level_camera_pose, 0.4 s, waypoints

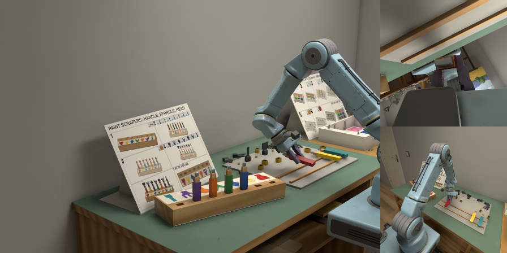R 397 608 1805, 62 74 -25, 63 -29 72, 21. Base. Camera 1526, 0 26 97, 100 0 0
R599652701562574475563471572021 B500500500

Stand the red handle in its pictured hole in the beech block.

R593648691564575516557440556000
